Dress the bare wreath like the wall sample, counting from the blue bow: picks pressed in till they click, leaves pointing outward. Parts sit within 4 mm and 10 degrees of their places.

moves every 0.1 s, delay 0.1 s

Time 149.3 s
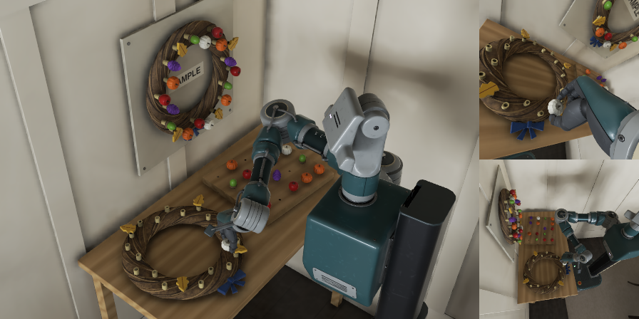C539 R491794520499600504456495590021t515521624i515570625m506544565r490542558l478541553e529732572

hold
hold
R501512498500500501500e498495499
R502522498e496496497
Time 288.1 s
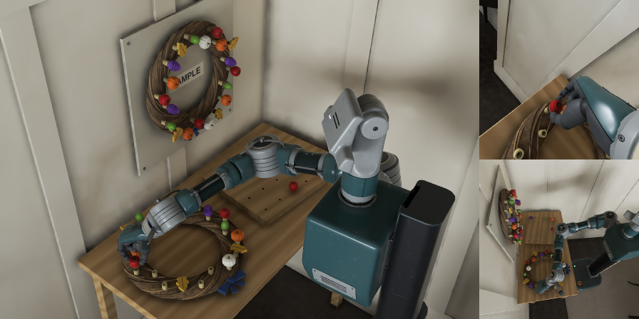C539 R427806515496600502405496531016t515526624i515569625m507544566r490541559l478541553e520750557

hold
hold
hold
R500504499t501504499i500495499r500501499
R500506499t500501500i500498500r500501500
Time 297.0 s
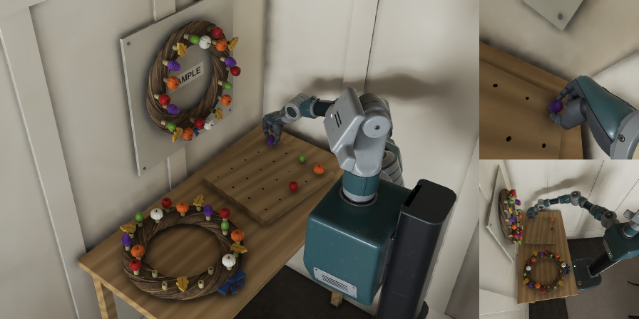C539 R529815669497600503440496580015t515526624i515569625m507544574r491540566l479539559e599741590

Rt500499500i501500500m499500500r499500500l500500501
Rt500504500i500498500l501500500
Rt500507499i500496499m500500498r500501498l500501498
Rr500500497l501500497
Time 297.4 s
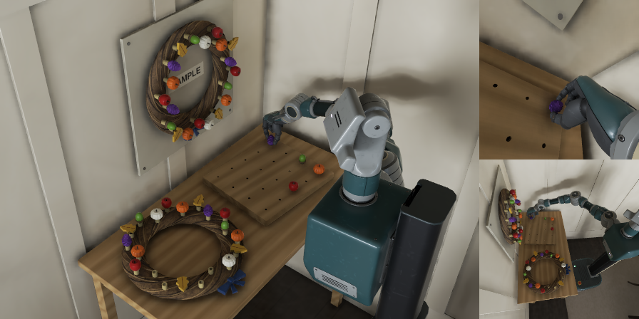C539 R529815669497600503440496580013t515527624i516568625m506544573r490540566l479539559e599741590

Ri501494499r500500497
Rt501506499m500500497r500500497l500500498
Rm500500497l500500498
Ri500494499m500500497r500501497l500501498
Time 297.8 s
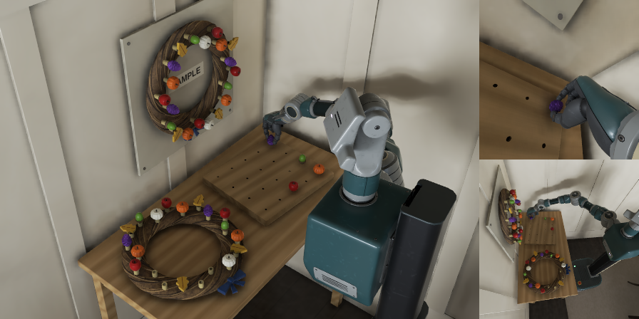C539 R529815669497600503440496580012t515528624i516567625m506544569r490540561l479540556e599741590

R500495498m500500497l500501498
R500488498
R500477498
R499467496r500501499e508484501
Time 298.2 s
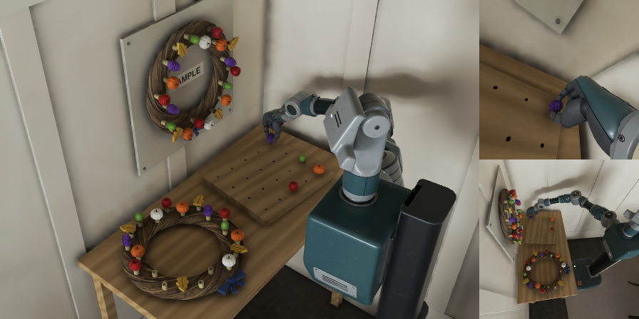C539 R529812669497600503440496580012t515528624i515567625m507544566r490541559l478541553e599740590

R494464487
R486468473
R478475458
R472482448
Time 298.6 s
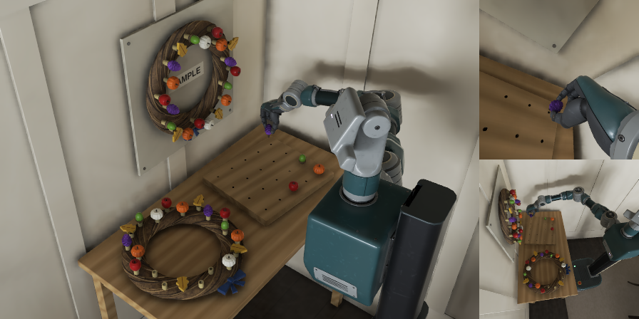C539 R525798662497600504441495580012t515528624i515567625m507544566r490542558l478541553e605734589

R470488443
R468492441
R468494441
R468496441e487500503
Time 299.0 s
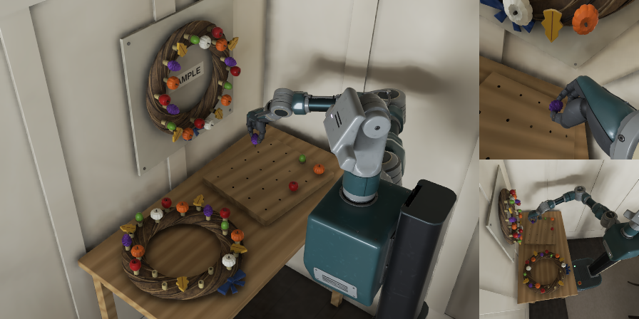C539 R512793639497600504441495580012t515528624i515567625m507544566r490542558l478541553e607733589

R468497441e482500504
R468498441500500499500e475499505
R468498441e471502505
R468498441
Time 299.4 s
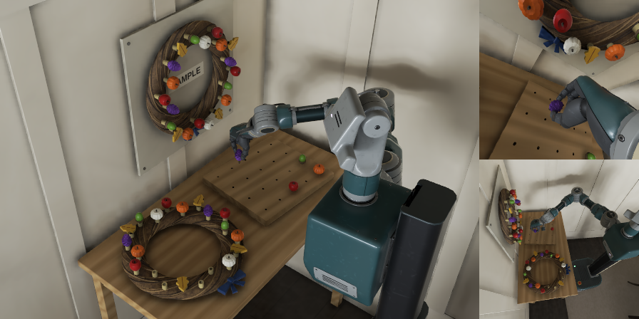C539 R498791615497600504441495580012t515528624i515567625m507544566r490542558l478541553e600733591

R469499441
R469498442
R468499442
R468499441e451504495
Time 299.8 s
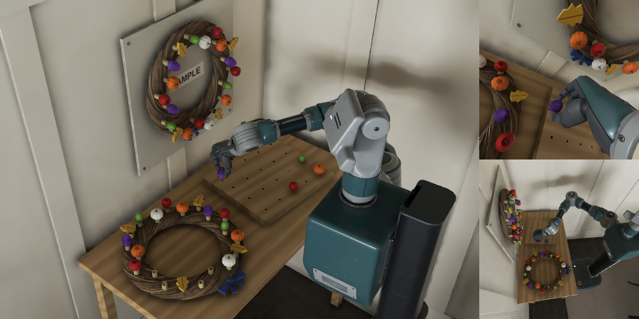C539 R484790590497600504441495581012t515528624i515567625m507544566r490542558l478541553e584736592

R468499441e447502491
R468499442e446503487
R468500442e446505483
R469500442e445504478
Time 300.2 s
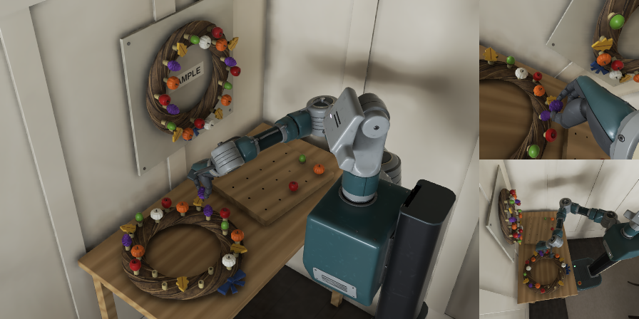C539 R470790566497600504441495580012t515528624i515567625m507544566r490542558l478541553e562738588

R468500442
R468501442
R468501441e449505464
R468501441e451501460
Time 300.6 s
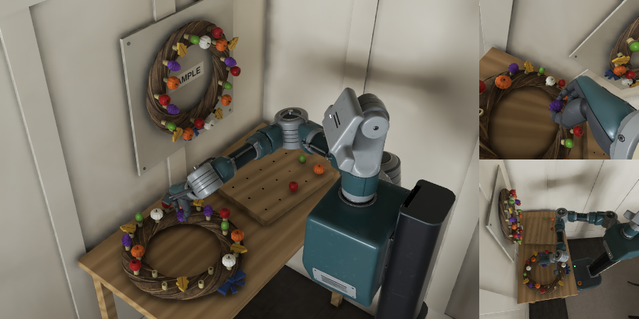C539 R457790542497600504441496581012t515528624i515567625m507544566r490542558l478541553e539741578

R469501444e456499459
R472503448
R477504457
R484505469
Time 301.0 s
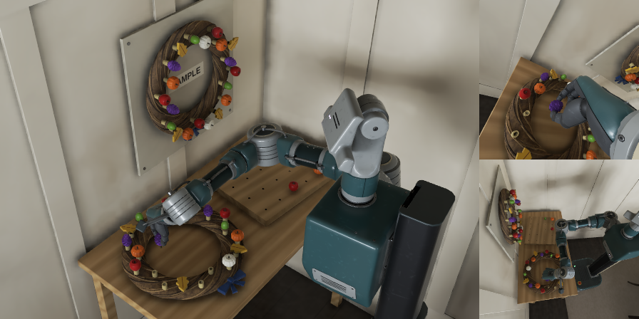C539 R444790519498600504441496581012t515528624i515567625m507544566r490542558l478541553e520743560

R491506482
R497508492
R500508498
R500506500
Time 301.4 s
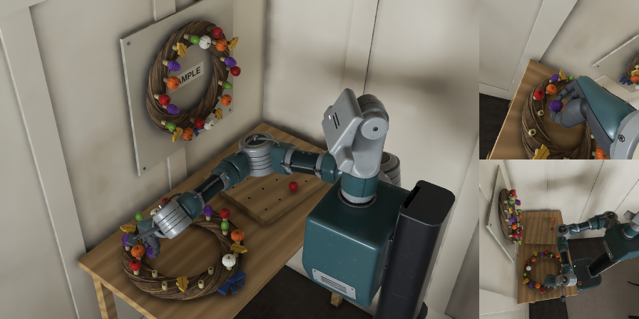C539 R440793512497600504441495581012t515528624i515567625m507544566r490542558l478541553e515745552

hold
hold
R501501499
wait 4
R501501500
hold
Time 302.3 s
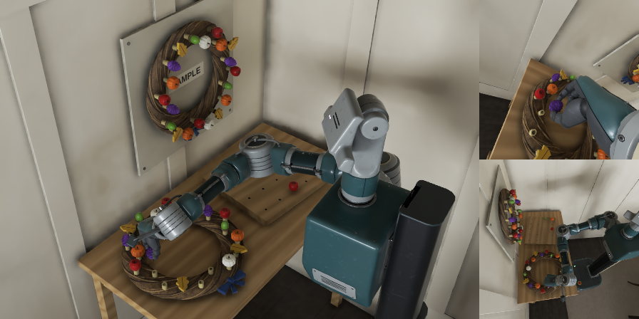C539 R440794513497600504441495580012t515528624i515567625m507544566r490542558l478541553e515745552

hold
hold
R500510499
R500520499500500499500e500504498
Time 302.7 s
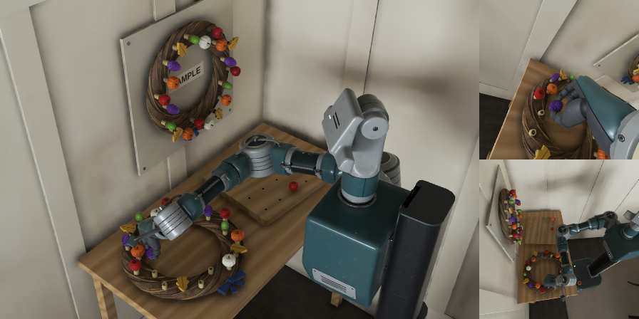C539 R440794513497600504441495580012t515528624i515567625m507544566r490542558l478541553e515746552

R500524499
R500520499
R501517499
R501513499
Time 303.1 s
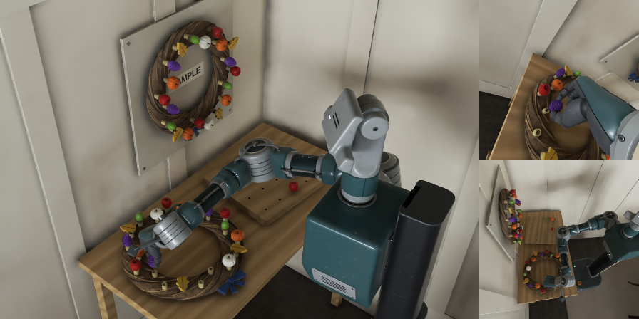C539 R440803513498600504441496580012t515528624i515567625m507544566r490542558l478541553e515749551

R501510499
R501508499
hold
hold
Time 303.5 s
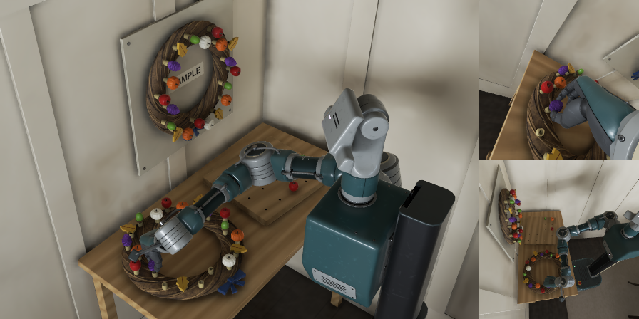C539 R440807513498600504441496580012t515528624i515567625m507544566r490542558l478541553e516751551

hold
R500503499t500503499i500497499
R500506499t501500500i500499500
R501506499t500499500i500501500
Rt500498500i500502500
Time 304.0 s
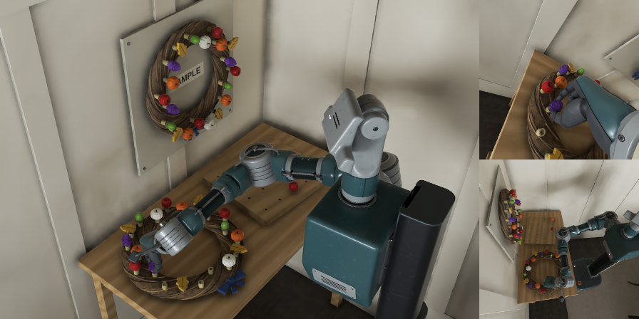C539 R440808513498600504441496580013t515527624i515567625m507544566r490542558l478541553e516752550

Rt500498500i500503500
R500498499t500497500i500503500
R501489498t500493500i500506500m500500503r500500502l500500502
R502481497i500504500m500500506r500500503
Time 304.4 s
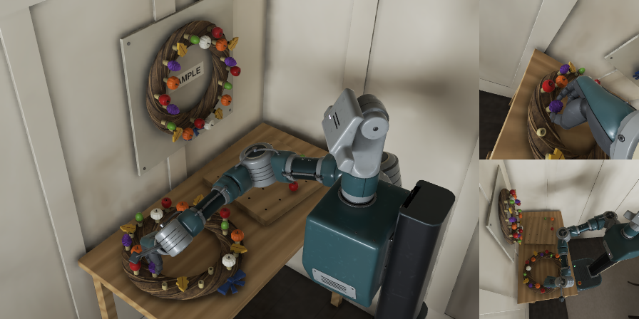C539 R440809513498600504441496580017t515525624i515571626m507544566r490542558l478541553e516752550

R505480494m500500506r500500504
R507485491m500500505r500500503l500500502e497488501
R508492489e497492499
R508499489m500500502r500500502l500500502
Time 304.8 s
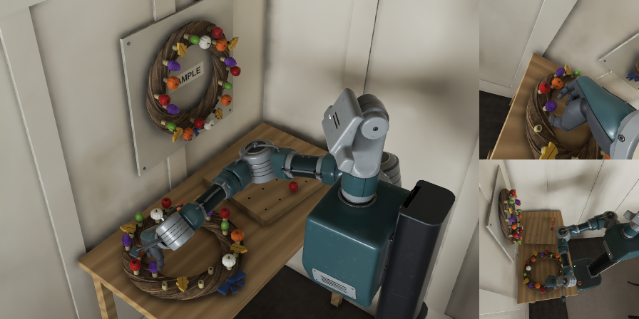C539 R442801511498600503441496580025t515519624i515574626m507544572r490542562l478541555e515749551

R506505491
R503508495r500500502l500500502
R501510498r500499501
R501510499r500499501
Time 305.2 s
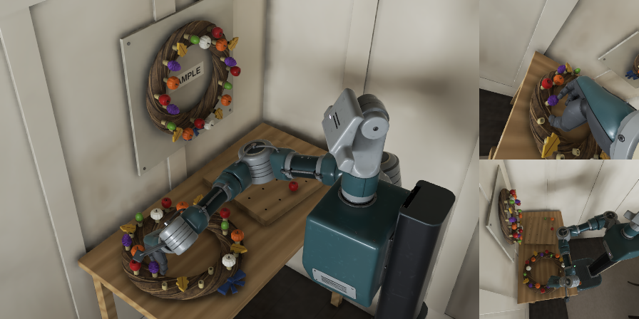C539 R444802507498600504441496580025t515519624i515575626m507544574r490542564l478541558e515750550

R502511499r500499501l501499501
R501513500
R502513500
hold
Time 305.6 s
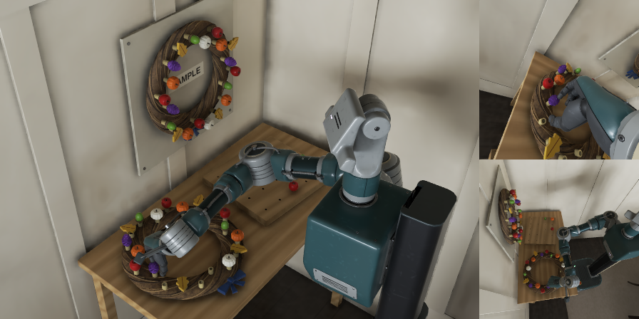C539 R444803507496600504441494580025t515519624i515574625m507544574r490540566l479540559e515750549

R502512499
Ri501501501
R502510499t500501500
R501500499t500506499i501496500
R501489501t500512498i501489499m500500497r500500497l500500498
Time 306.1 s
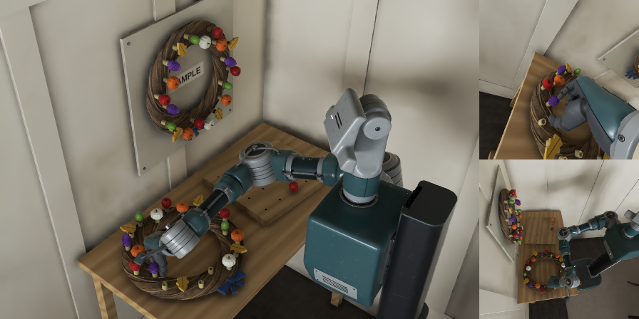C539 R444803508496600505441493580025t515519624i515574625m507544574r490540566l479540559e515750549

R505484507t501518496i502483496
R514485515t500496501i500503501m500500501r500500501l500499501e509488520
R525491527i499509502r500500502l500500502e519491531
R532494538e529492540
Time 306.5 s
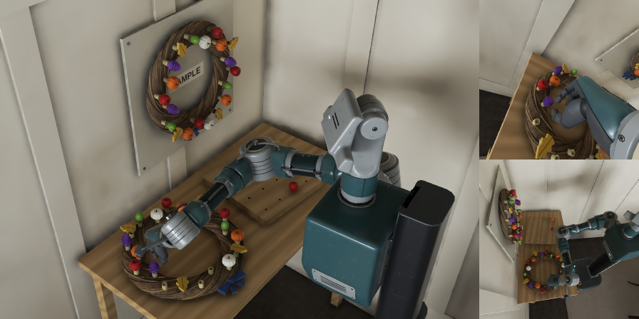C539 R446798511498600504441496580005t516532622i517562623m507544572r490540564l479539558e516748554

R537496544i499504500e537493544
R540497547e543493544
R541498548e548492542
R540499548e552492538
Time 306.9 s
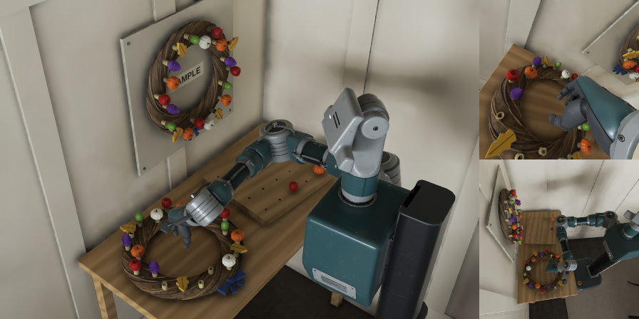C539 R461796529497600503441496580023t515520625i515573625m507544574r490540566l478539560e532746571

R540500547e556489535
R540500547
R540500547
R540501548
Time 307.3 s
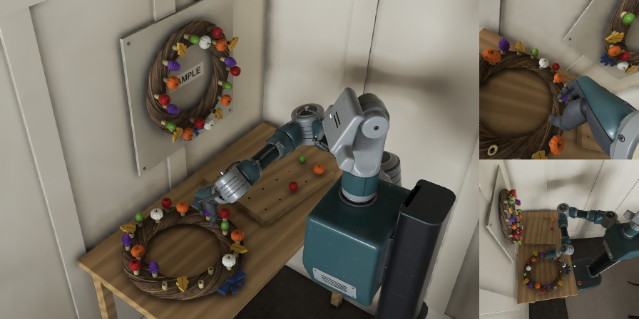C539 R478795549498600504441496580023t515520625i515573625m507544574r490540566l478540560e555742585

R540501548e567486515
R540501547e567485509
R539500547e566485503
R540501547e565486497
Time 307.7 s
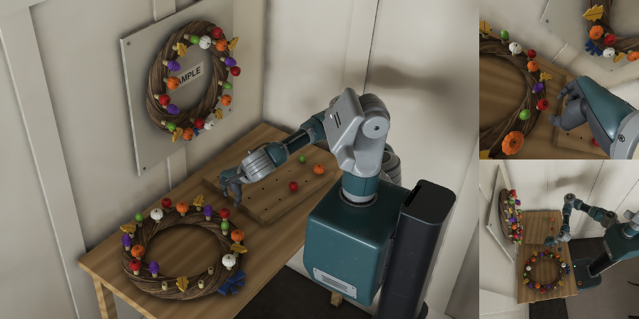C539 R495796570498600504441496580023t515520625i515573625m507544574r490540566l478540560e583738591

R540501548e563487492
R540502548500500501500e560485488
R539502548
R539502547
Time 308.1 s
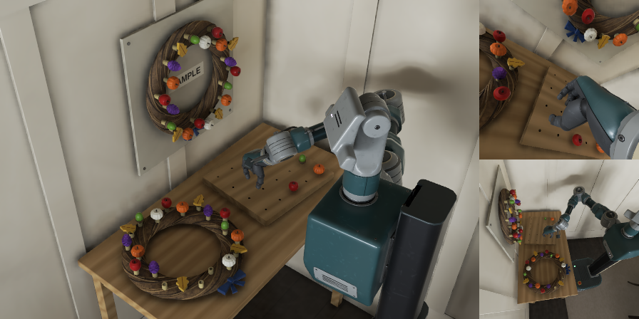C539 R512796591498600504440496580023t515520625i515573625m507544574r490540566l478540560e609732588

R540502547
R540502548
R539503548
R539504548
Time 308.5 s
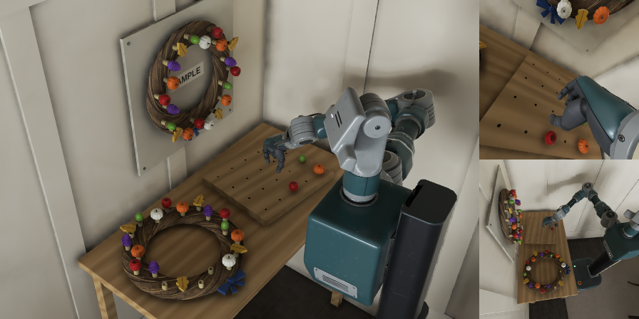C539 R529797612498600503440496580023t515520625i515573625m507544574r490540566l478540560e626728581

R540504548
R539504547
R535505541
R528507534
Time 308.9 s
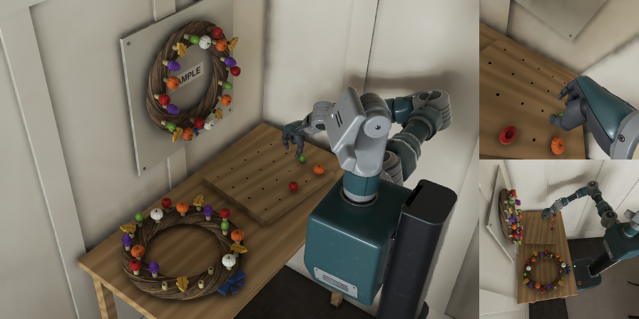C539 R546799632498600503440496580023t515520625i515573625m507544574r490540566l478540560e634726576

R518509522
R510510511
R504510503
R502509499
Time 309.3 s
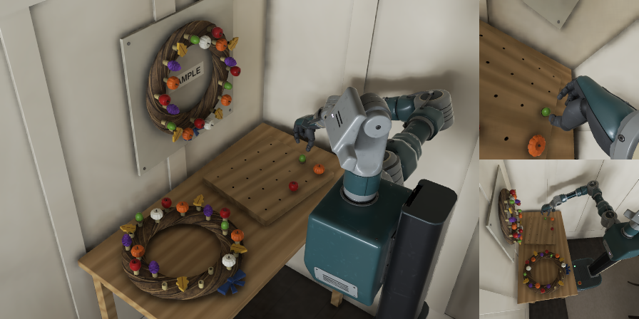C539 R555802643498600503440496580023t515520625i515573625m507544574r490540566l478540560e635725576

R500506498
R500504499
hold
hold
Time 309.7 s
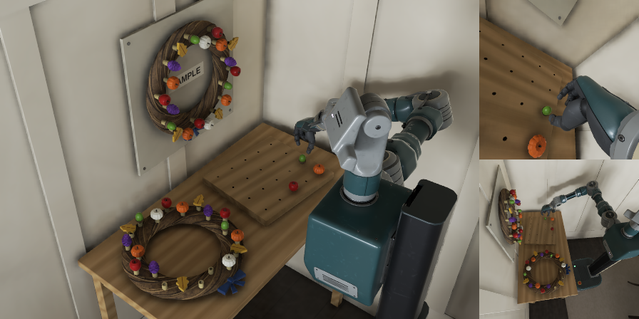C539 R555805644498600503440496580023t515520625i515573625m507544574r490540566l478540560e634726577

hold
hold
R500500498
R500499497
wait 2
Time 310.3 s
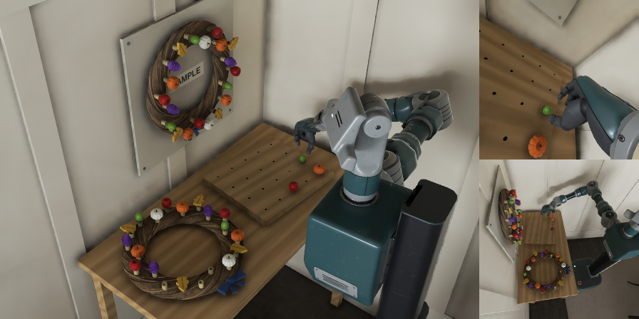C539 R555805643498600503440496580023t515520625i515573625m507544574r490540566l478540560e634726576

hold
R500511498
R500521497500500501500
R500523497
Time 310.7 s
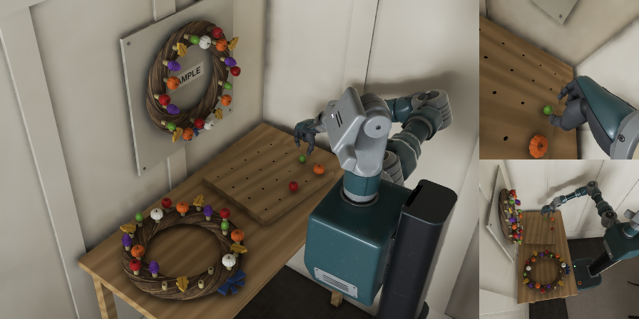C539 R555807643498600503440496580023t515520625i515573625m507544574r490540566l478540560e634726577

R500519497
R499514498
R500509498
R500504498
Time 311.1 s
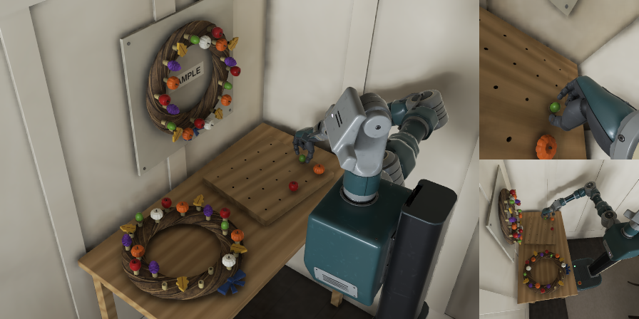C539 R555815643497600503440496580023t515520625i515573625m507544574r490540566l478540560e631727578

R500502498
hold
hold
Rt500505500i500497500
Rt500507500i500492500
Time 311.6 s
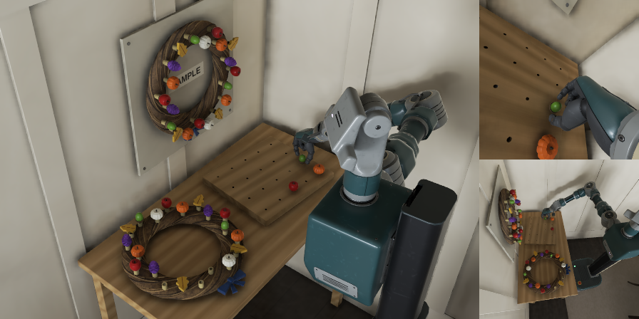C539 R555815643497600503440496580023t515520625i515573625m507544574r490540566l478540560e631728579

Rt500507500i501489500
Rt500506500i500495500
Rt500505500i500495500
Rt500501500i500499500
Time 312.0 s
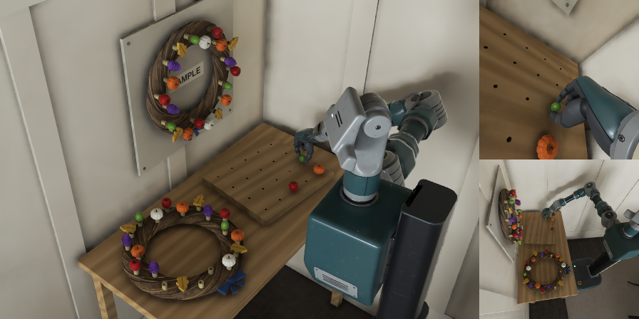C539 R555815643497600503440496580011t515527625i516564626m507544574r490540566l478540560e631728579

Rt500504499i501494499m500500499r500500499l500500499
Rt500505498i501493498m500500497r500500497l501500497
Rt500508498i501492498
Rm500500497r500500497
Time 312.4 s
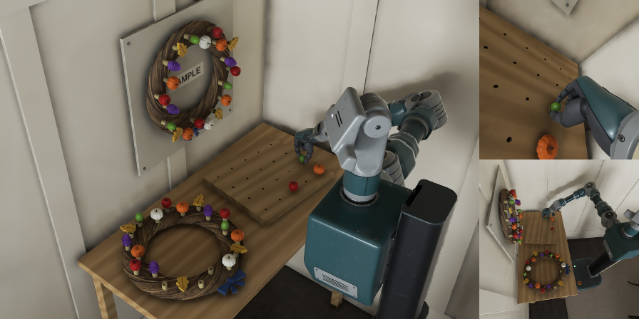C539 R555815643497600503440496580009t515529625i516563626m507544573r490540565l479540559e631728579

Rm500500497r500500497l500500498
Rm500500497l500500498
Rm500500497r500500497l500500498
R500499498
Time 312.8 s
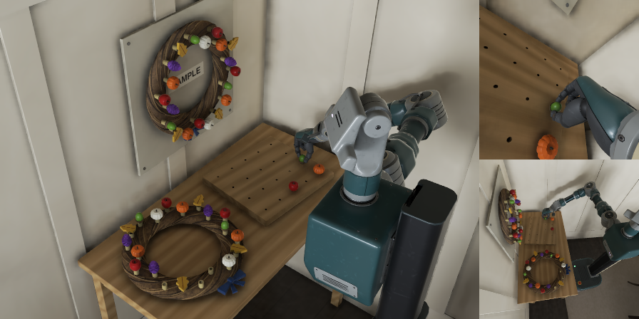C539 R555815643497600503440496580009t515529624i516563625m507544569r491540561l479540556e631728579

R500492498t501507498m500500497r499501498l500501498
R500483498
R499472497
R498466494
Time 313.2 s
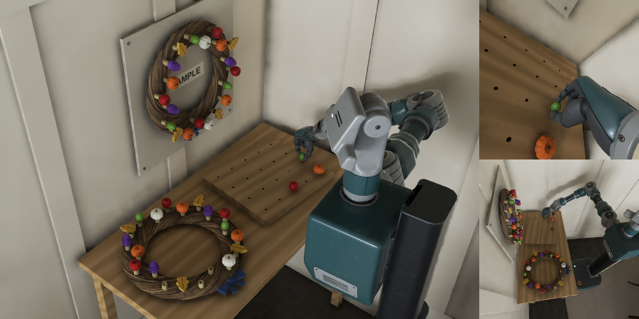C539 R555812643497600503440495580009t515529624i516563626m507544566r490541559l478540553e632727578

R488466483
R478471470
R469479458e502503499
R465485451
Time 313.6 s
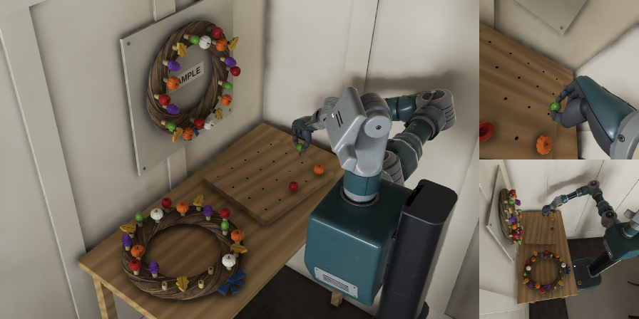C539 R550798636497600504440495580009t515529624i516563626m507544566r490541558l478541553e636724575

R462490448
R462493447
R461496446
R461497446e471506517
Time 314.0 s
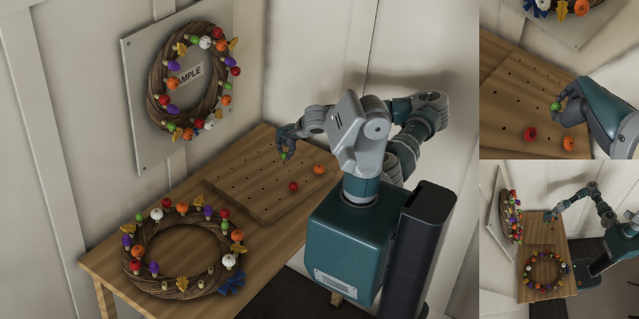C539 R535793616497600504441495580009t515529624i516563626m507544566r490541558l478541553e632727578

R461498447500500499500
R462498447e458506520
R462499447e450507518
R462497448e446506516
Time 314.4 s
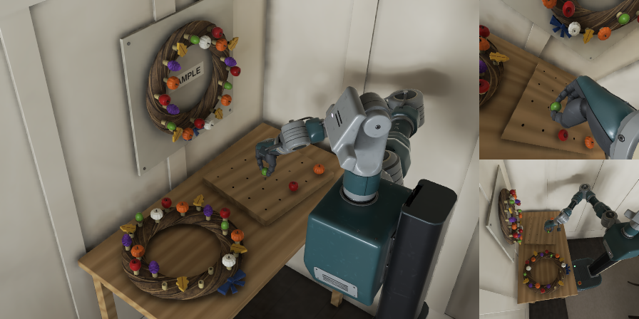C539 R518792593497600504441496580009t515529624i516563626m507544566r490541558l478541553e616731586

R462499447
R462499447
R461499447
R461499447e430509496
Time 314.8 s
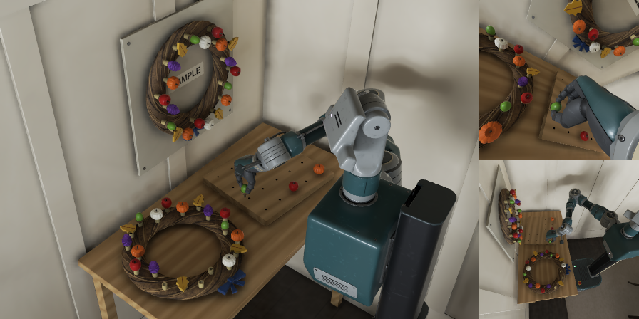C539 R501790572497600504441495580009t515529624i516563626m507544566r490541558l478541553e590735592

R461499447e428505489
R462499447
R462500447
R461501447
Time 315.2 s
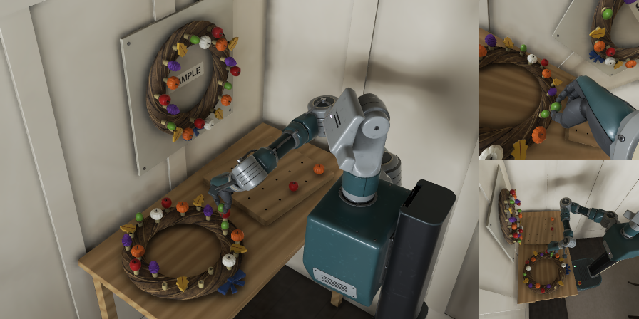C539 R484789550497600504441495580009t515529624i516563626m507544566r490541558l478541553e560739588

R461501447e440504466
R461500447e444501462
R461501447e449501459
R461502448e454502456
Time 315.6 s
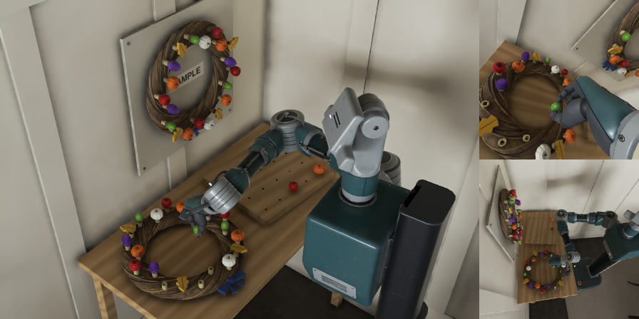C539 R468789528497600503441496581009t515529624i516563626m507544566r490541558l478541553e534742573

R464502451t502506499i501492498r500501500e460501455
R468502457e468501458
R477504467e478500468
R485506479
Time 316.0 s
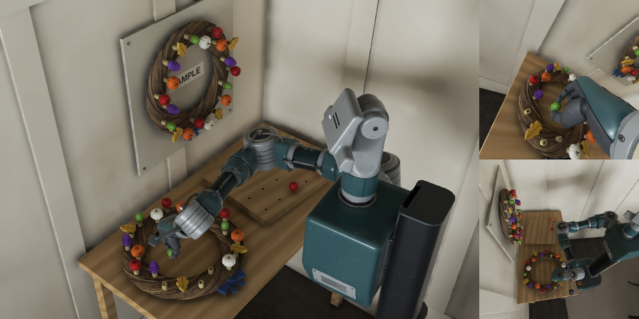C539 R452790507498600503441496581009t516529624i516562625m507544566r490541558l478541553e516744555

R493508490
R498508497
R501507499
hold
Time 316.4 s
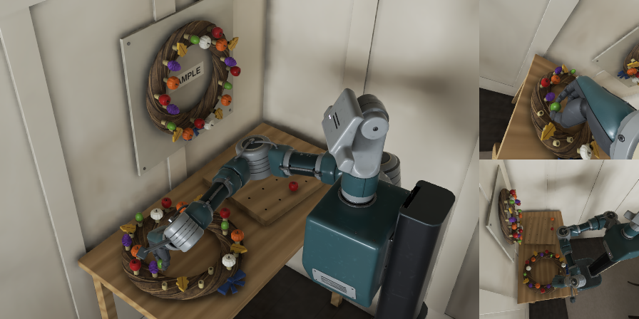C539 R448793502497600503441496581009t517529625i516562625m507544566r490542558l478541553e513745549

R501502499
hold
Rt499507498
hold
